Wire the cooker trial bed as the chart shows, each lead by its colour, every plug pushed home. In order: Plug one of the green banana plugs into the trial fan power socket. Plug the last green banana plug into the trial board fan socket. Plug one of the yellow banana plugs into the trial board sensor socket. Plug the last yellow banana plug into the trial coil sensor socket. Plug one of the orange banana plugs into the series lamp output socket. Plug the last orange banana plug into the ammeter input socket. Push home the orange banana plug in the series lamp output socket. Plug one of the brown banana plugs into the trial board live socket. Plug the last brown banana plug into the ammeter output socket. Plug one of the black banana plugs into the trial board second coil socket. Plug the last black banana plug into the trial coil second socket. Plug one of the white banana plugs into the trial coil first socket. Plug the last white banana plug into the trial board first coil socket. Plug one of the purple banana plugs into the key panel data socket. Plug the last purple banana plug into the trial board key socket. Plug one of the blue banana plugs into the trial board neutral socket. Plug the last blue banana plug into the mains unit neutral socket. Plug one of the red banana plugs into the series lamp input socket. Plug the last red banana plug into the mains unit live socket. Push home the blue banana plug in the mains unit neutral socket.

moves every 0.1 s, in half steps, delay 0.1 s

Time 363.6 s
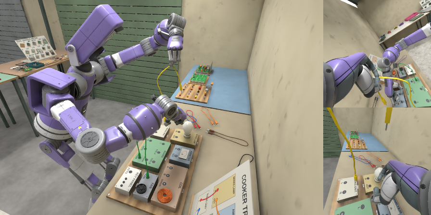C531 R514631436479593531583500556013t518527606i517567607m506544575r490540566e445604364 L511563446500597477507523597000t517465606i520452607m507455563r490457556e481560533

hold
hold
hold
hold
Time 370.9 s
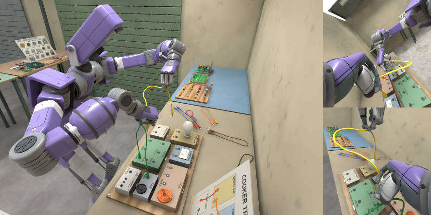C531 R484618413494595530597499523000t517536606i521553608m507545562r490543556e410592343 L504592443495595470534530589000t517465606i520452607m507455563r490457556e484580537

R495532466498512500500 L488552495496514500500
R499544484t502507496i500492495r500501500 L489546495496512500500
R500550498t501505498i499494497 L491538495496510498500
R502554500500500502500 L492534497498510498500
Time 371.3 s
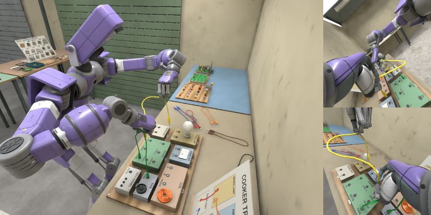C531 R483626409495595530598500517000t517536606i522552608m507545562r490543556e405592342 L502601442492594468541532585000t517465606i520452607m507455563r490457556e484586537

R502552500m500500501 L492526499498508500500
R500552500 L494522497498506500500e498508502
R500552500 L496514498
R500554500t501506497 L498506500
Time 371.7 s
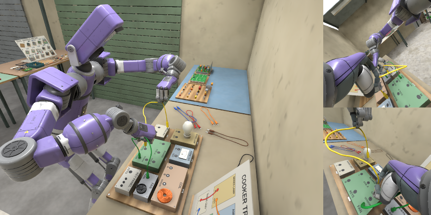C531 R483639409494595530598501517000t517536607i519553609m507545563r490543556e404596342 L500607441491594467546533582000t517465606i520452607m507455563r490457556e484589537

R500552500t501507497i501493496
R500552500
R500550500
R500540500i502493495m500500499
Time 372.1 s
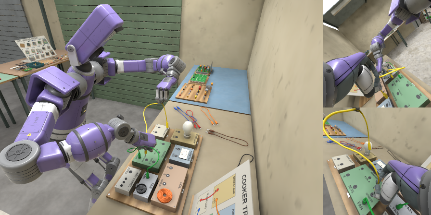C531 R483650409494595530598501518000t517536607i519553609m507545563r490543556e404600342 L500607442491594467546533582000t517465606i520452607m507455563r490457556e484590537

R500528500t502508496i502492495
R500516500
hold
hold
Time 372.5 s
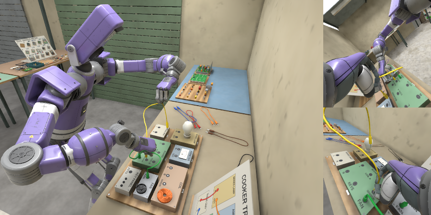C531 R483654409494595530598500518000t517536607i521552609m507545562r490543556e404601343 L500607442491594467546533582000t517465606i520452607m507455563r490457556e484590537

R500500500502502496500
R498500500503500492500
R498502498
R500504500
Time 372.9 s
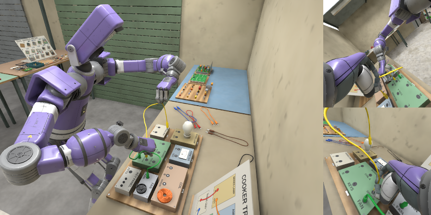C531 R483654409498595531598497517000t517536607i521552609m507545562r490543556e402601342 L500607442491594467546533582000t517465606i520452607m507455563r490457556e484590537

R500506500
R500506500
R500506500
R500506500
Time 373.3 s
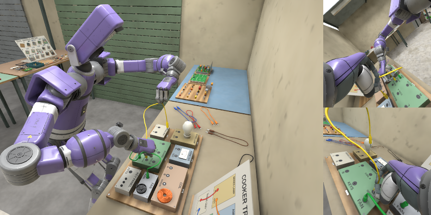C531 R483655409498595531598497517000t517536607i521552609m507545562r490543556e402601342 L500607442491594467546533582000t517465606i520452607m507455563r490457556e484590537

R500504500
Rt501506497i499494496
Rm500500501
hold
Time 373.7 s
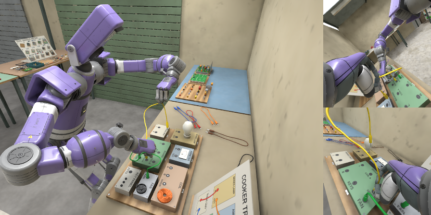C531 R483656409498595531598497518000t517536607i519553609m507545562r490543556e402602343 L500607442491594467546533582000t517465606i520452607m507455563r490457556e484590537

hold
hold
R500508500
R500518500
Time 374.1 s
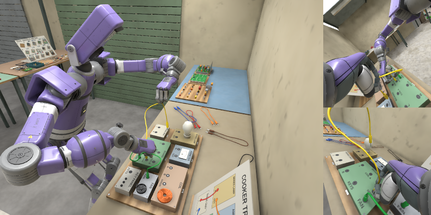C531 R483656409498595531598496518000t517536607i519553609m507545563r490543556e402602343 L500607442491594467546533582000t517465606i520452607m507455563r490457556e484590537

R498522500t501507496i501493495
R496522500t501508496i501492495
R494524501t501509495i502491494
R494528501t501510496i502489494
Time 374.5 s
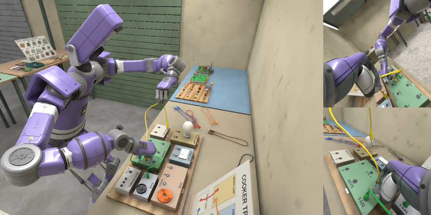C531 R483659409498595531598496518000t517536606i519553609m507545563r490543556e402603343 L500607442491594467546533582000t517465606i520452607m507455563r490457556e484590537

R492530501t501511495i502488493
R490536501i502488494
hold
R492536501
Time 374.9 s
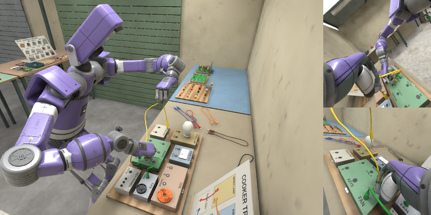C531 R483660409500595532598494518000t518536604i520554607m507545563r490543556e402603343 L500607442491594467546533582000t517465606i520452607m507455563r490457556e484590537

R492536501
R492532501 L504500498
R494520499e504498500
R498506498
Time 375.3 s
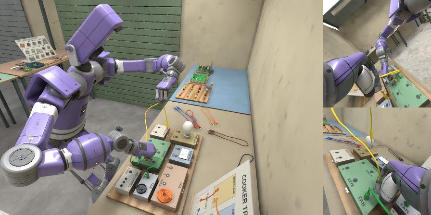C531 R483660409499595531598495518000t517536604i519554607m507545563r490543556e402603343 L500607442491594467546533582000t517465606i520452607m507455563r490457556e484590537

R500498498500502504500
R500492498
hold
R500496500
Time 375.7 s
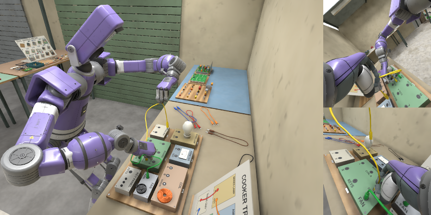C531 R483659409498595531599497517000t517537606i519553610m507545563r490543556e402602343 L500607441491594467546533582000t517465606i520452607m507455563r490457556e484590537

Rt502511494
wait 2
R500502500t502506496i502494494m500500502r500499502 L508502501500498500500
R500504500t501498500i500505497m500497504r500497506 L516506503500496500500
Rt500491500i498513498m500500508r500499507 L522508504500492500500
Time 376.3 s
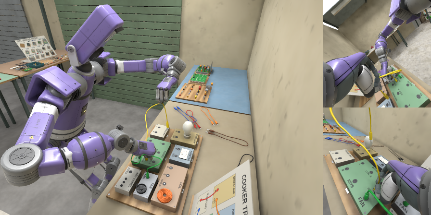C531 R483659409498595531599497517000t517537606i519553609m507545564r490543556e402602343 L501607441491594467545533583000t517465606i520452607m507455563r490457556e484590537

R502498498t500489501i498514500m499501507r500498507 L524506504500492500500
R503486484i498510501m499500506r500499505 L522506504500492500500
R505474471t500497500i499503500m500499504 L516504501500494500500
R504462474 L510502501
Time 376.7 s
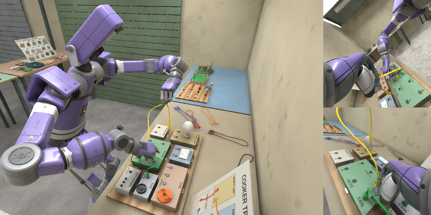C531 R484657407498595531599497517014t517526607i518567608m506544573r490540565e401600342 L506609442493594467540533585000t517465606i520452607m507455563r490457556e484591537

R504452482m500500501
R515440493500498500500
R528432501500496500500
R554438515502494502500
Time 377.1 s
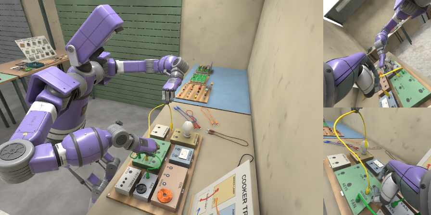C531 R486646403498595531598497518013t517527606i517567608m506543574r490540566e402597342 L507609442493594467540533586000t517465606i520452607m507455563r490457556e484591537

R579450527502492502500
R592456536502490502500e601512531
R592456540502486502500
R584464543502480502500
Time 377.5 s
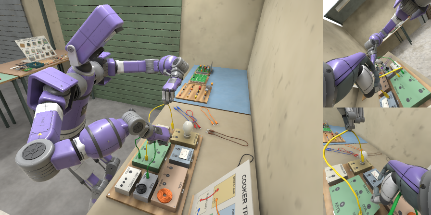C531 R503634409494594533597498524013t517527606i517567608m506543574r490540566e423600348 L507609442493594467540533586000t517465606i520452607m507455563r490457556e484590537

R576476545502474502500
R560492545502474502500
R544508542502476504500
R533512535502482502500
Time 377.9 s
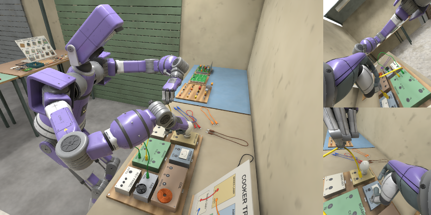C531 R516630418486594533592499540013t517527606i517567608m506543574r490540566e437601356 L507609442493594467540533586000t517465606i520452607m507455563r490457556e484590537

R529508530502486500500
R517504514
hold
R500500500500500500500
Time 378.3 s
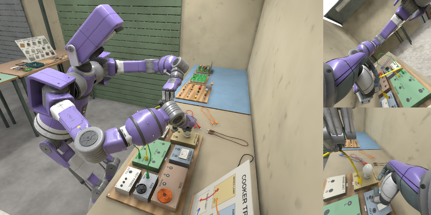C531 R522632424481593532587500550013t517527606i517567608m506543574r490540566e445602364 L507609442493594467540533586000t517465606i520452607m507455563r490457556e484590537

hold
hold
hold
hold
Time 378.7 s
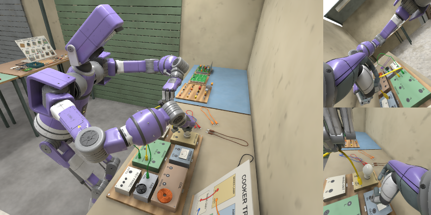C531 R522632424481593532587500550013t517527606i517567608m506543574r490540566e446602364 L507609442493594467540533586000t517465606i520452607m507455563r490457556e484591537

hold
R488498521495500494500
R474496543491500491500
R470496549491500491500e497490494
R472500545493500495500
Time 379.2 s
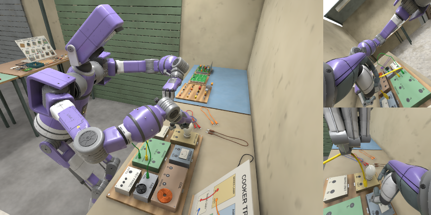C531 R519631430486595528587498550013t517527606i517567608m506543574r490540566e445602363 L507609442493594467540533586000t517465606i520452607m507455563r490457556e484591537

R477504538
R483506532
R490506519
hold
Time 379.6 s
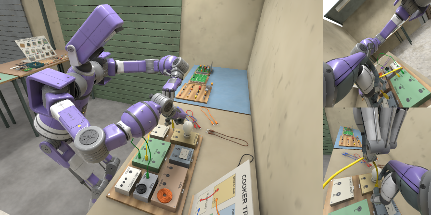C531 R515632437487596526587498550013t517527606i517567608m506543574r490540566e445601363 L507609442493594467540533586000t517465606i520452607m507455563r490457556e484591537

R498500500
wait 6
Rt500505500i500495500
R502500498
hold
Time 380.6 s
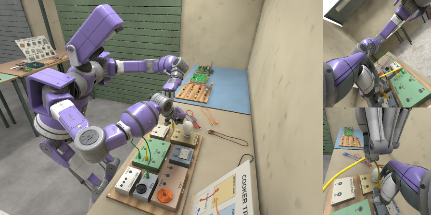C531 R514632437487596526587498550010t517529607i517565608m506543574r490540566e445601363 L507609442493594467540533586000t517465606i520452607m507455563r490457556e484591537

Rt500502500i500495500
Ri500495500
Rt500502500i500495500
Rt500503500i501495500
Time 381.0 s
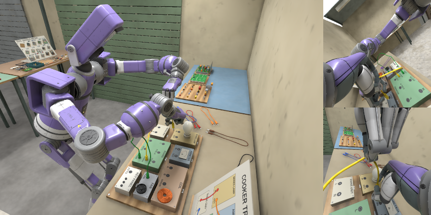C531 R515632437487596526587498550005t517532607i518560608m506543574r490540566e445601363 L507609442493594467540533586000t517465606i520452607m507455563r490457556e484591537

Rt500503500i501495500
Rt500503500i501495500
Rt500499499i500499499
Rt501503498i501496498m500500499r500500499
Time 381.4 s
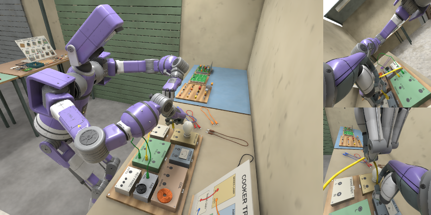C531 R515632437487596526587498550000t517535607i519555608m506543574r490540566e445601363 L507609442493594467540533586000t517465606i520452607m507455563r490457556e484591537

Rt501504497i501495497m500500497r500500497
Rt500500501i500498500m500501500r500500501
Rt500499500r500500501
Rt500504498i500497498m500501500r500501500
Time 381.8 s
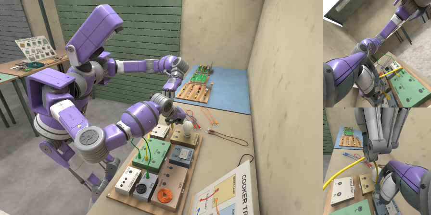C531 R515632437487596526587498550000t518536606i519552607m506544573r490540565e445601363 L507609442493594467540533586000t517465606i520452607m507455563r490457556e484591537

Rt501509496i501493496m500500497r500500497
Rt501510496i502492495r500500497
Ri502491495m500500497r500500497
Rt501510495m500500497r500500497
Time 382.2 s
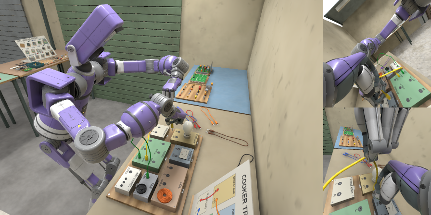C531 R515632437487596526587498550000t518537606i519552608m506544571r490540563e445601363 L507609442493594467540533586000t517465606i520452607m507455563r490457556e484591537

Rt501508496i502492495
Rt501503498i501497498m500500501r500500501
Rt500499500i500501500
Ri500502500
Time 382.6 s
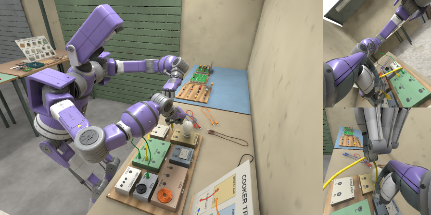C531 R515632437487596526587498550000t518537606i519552608m506544569r490540561e445601363 L507609442493594467540533586000t517465606i520452607m507455563r490457556e484591537

Rt500498500
Rt500494501i499508500m500500502r500500501
Rt499490501i498513500r500500502
Rm500500502r500500503
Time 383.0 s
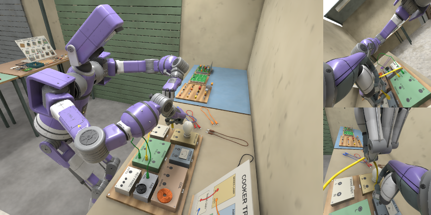C531 R515632437487596526587498550000t518534606i519555608m506544571r490541563e445601363 L507609442493594467540533586000t517465606i520452607m507455563r490457556e484591537

Rt500496500i499507500m500500502
hold
hold
Rm500500501
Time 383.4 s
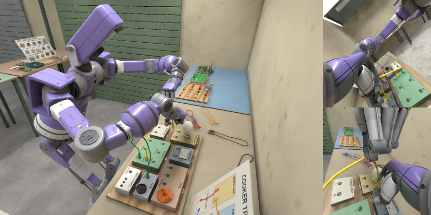C531 R515632437487596526587498550014t517527607i517567608m506544573r490541565e445601363 L507609442493594467540533586000t517465606i520452607m507455563r490457556e484591537

hold
hold
Rr500500501
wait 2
R498502502t500505500i500495500
R496504502
Ri501495500
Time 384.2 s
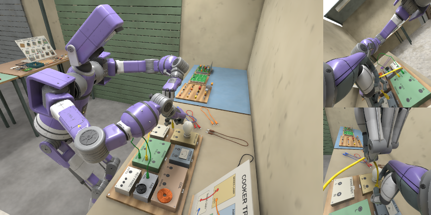C531 R514633437487596526587498550010t517529607i517565608m506544574r490541566e445602363 L507609442493594467540533586000t517465606i520452607m507455563r490457556e484591537

Ri501495500
Rt500501500i501495500
Rt500502500i500495500
Rt500503500i500495500
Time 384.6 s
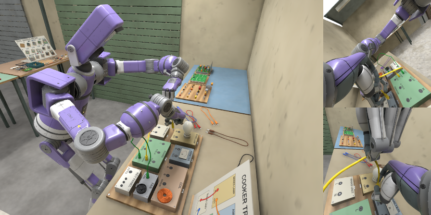C531 R514633437487596526587498550004t517532607i519559608m506544574r490541566e445602363 L507609442493594467540533586000t517465606i520452607m507455563r490457556e484591537

Rt500504500i500495500
Ri501495499
Rt501501498i501497498r500500499
Rt501505495i502494495m500500497r500500497
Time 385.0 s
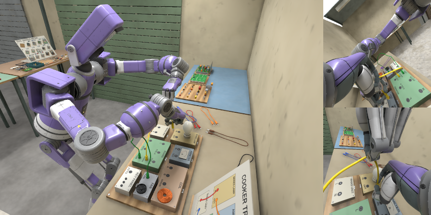C531 R514633437487596526587498550001t517534608i519556609m506544574r490541566e445602363 L507609442493594467540533586000t517465606i520452607m507455563r490457556e484591537

Rt501509494i502491494
Rt500510494m500500497r500500497
Rt501511494i501490494m500500497r500500497
Rm500500497
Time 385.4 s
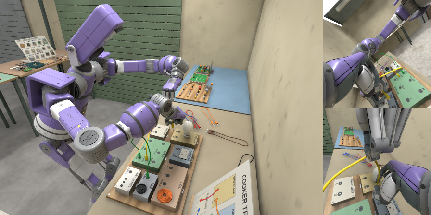C531 R514633437487596526587498550001t517534607i520556608m506544571r490541563e445602363 L507609442493594467540533586000t517465606i520452607m507455563r490457556e484591537

Rt502507497i500492496m500500497r500500497
Rt502504498i499494497m500500497
Rm500500497r500501497
Rm500500497r500501497
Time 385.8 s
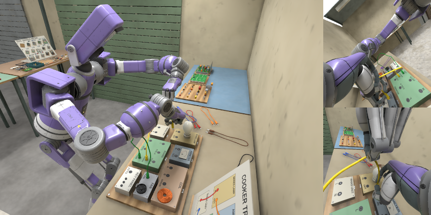C531 R514633437487596526587498550001t518534607i520556609m506544567r490541560e445602363 L507609442493594467540533586000t517465606i520452607m507455563r490457556e484591537

Rm500500497
Rt500504498i500496498m500500499
Rt500501499i500499499m500500501r500500501
Rt500499500i500501500m500500502
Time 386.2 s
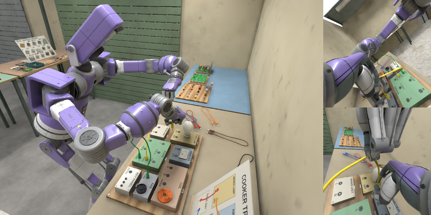C531 R514633437487596526587498550001t519533607i519556609m506544564r490542557e445602363 L507609442493594467540533586000t517465606i520452607m507455563r490457556e484591537

Rt500498500i501502500
Rt500497500i500502500
Rt499494501i499508500m500500503r500499503
Rt499493500i498510499m500499505r500499505
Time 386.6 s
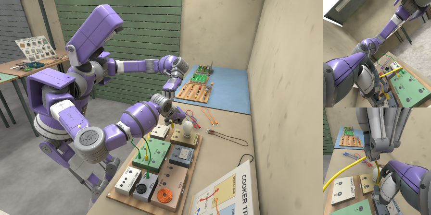C531 R514633437487596526587498550005t519531607i519558609m506544566r490542558e445602363 L507609442493594467540533586000t517465606i520452607m507455563r490457556e484591537

Rt499496499m500500506r500499506
Rt499499499m500500505r500500505
Rr500500503
Rt500501500m500500502
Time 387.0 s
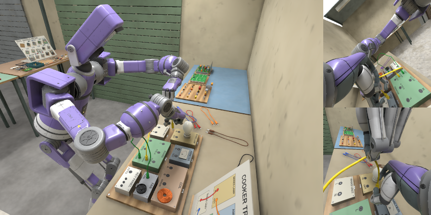C531 R514633437487596526587498550014t517526606i517567608m506544572r490540564e445602363 L507609442493594467540533586000t517465606i520452607m507455563r490457556e484591537

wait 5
Rt500505500i500495500
R500498502
Ri501495500
Ri501495500
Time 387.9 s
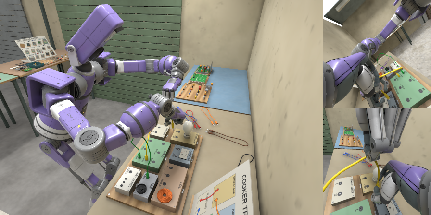C531 R514633437487596526587498550009t517530607i518564608m506544574r490540566e445602363 L507609442493594467540533586000t517465606i520452607m507455563r490457556e484591537

Rt500501500i500495500
Rt500502500i500495500
Rt500503500i500495500
Rt500503500i501495500
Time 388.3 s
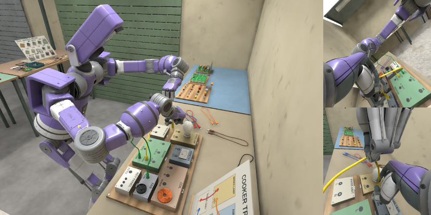C531 R514633438487596526587498550003t517533607i518558608m506544574r490540566e445602363 L507609442493594467540533586000t517465606i520452607m507455563r490457556e484591537

Rt500503500i501495500
Ri500497500
Rt500502498i500497498
Rt501505497i501494496m500500497r500500497
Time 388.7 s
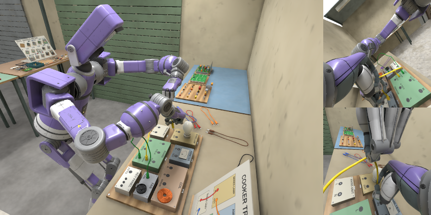C531 R514633438487596526587498550000t517535607i519554609m506544574r490540566e445602363 L507609442493594467540533586000t517465606i520452607m507455563r490457556e484591537

Rt501506497
Ri501494496m500500497r500500497
Rt501507497i502493496m500500497r500500497
Rm500500497
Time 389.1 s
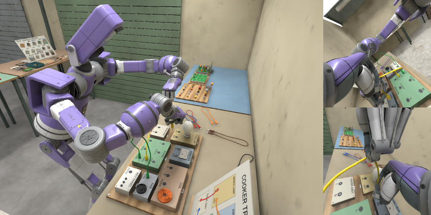C531 R514633438487596526587498550000t518536606i519553608m507544571r490541563e445602363 L507609442493594467540533586000t517465606i520452607m507455563r490457556e484591537

Rt501508496i502492495m500500497r500500497
hold
Rt501509495i499491494m500500497r500501498
hold
